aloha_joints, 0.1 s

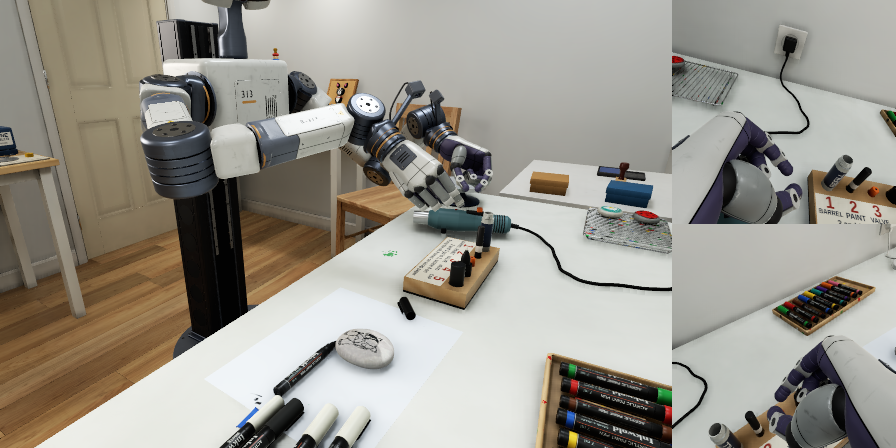R joints 77 36 -77 104 28 -81 133, 678 -111 138, 54 45 -71, 64 -77 0, 0, tips 16 35 122, 17 56 122, 6 43 72, -10 40 65, -21 39 58. L joints 44 23 -34 103 29 -68 82, 659 57 121, 28 -71 -64, -93 -37 0, 2, tips 16 -33 123, 16 -58 124, 6 -44 73, -10 -41 65, -21 -39 59. Torso joints 533. Base. Camera 881 -791 350, -52 78 -35, 83 55 0
[0.768, 0.409, -0.592, 1.805, 0.509, -1.185, 1.437, 0.03, 0.016, -0.033, 0.123, 0.016, -0.058, 0.124, 0.006, -0.044, 0.073, -0.010, -0.041, 0.065, -0.021, -0.039, 0.059, 1.350, 0.623, -1.343, 1.809, 0.489, -1.409, 2.318, 0.00, 0.016, 0.035, 0.122, 0.017, 0.056, 0.122, 0.006, 0.043, 0.072, -0.010, 0.040, 0.065, -0.021, 0.039, 0.058, 0.533, 0.000, 0.000, 0.000]

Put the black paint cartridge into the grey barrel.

[0.767, 0.409, -0.591, 1.805, 0.508, -1.184, 1.438, 0.09, 0.015, -0.028, 0.125, 0.015, -0.065, 0.126, 0.006, -0.044, 0.074, -0.010, -0.041, 0.066, -0.021, -0.039, 0.060, 1.338, 0.598, -1.351, 1.776, 0.470, -1.395, 2.323, 0.15, 0.015, 0.026, 0.125, 0.015, 0.067, 0.126, 0.006, 0.043, 0.074, -0.010, 0.041, 0.065, -0.021, 0.039, 0.059, 0.532, 0.000, 0.000, 0.000]
